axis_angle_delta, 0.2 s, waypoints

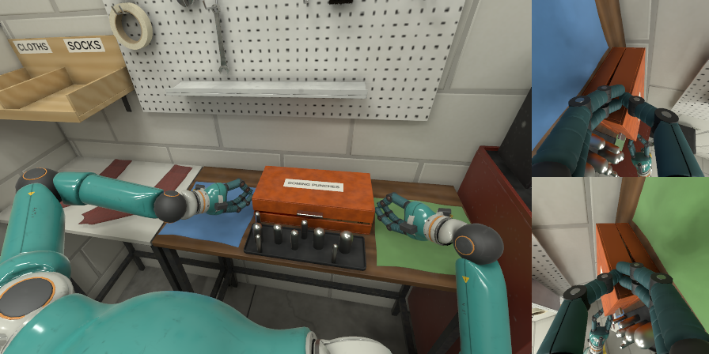R 518 -354 83, 77 50 -40, -33 -22 -92, 0, tips 0 -6 144, 12 3 146, -12 5 147. L 540 13 82, 72 -57 -41, 32 -26 91, 0, tips 0 7 144, 12 -2 146, -12 -5 146. Base. Camera -34 -179 596, 77 18 -61, 17 -98 -7

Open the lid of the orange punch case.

right position: 0.4 0.4 1.2; rotation: 0.78 -0.44 0.45 0.8; thumb: 0.0 0.0 0.0; index: 0.0 -0.1 0.0; middle: 0.0 -0.3 -0.1
left position: 0.4 -0.5 1.3; rotation: -0.83 -0.51 -0.24 0.8; gripper: 0.0; thumb: 0.0 0.0 0.0; index: 0.0 0.0 0.0; middle: 0.0 0.3 0.0
base: 0.0 0.0 0.0
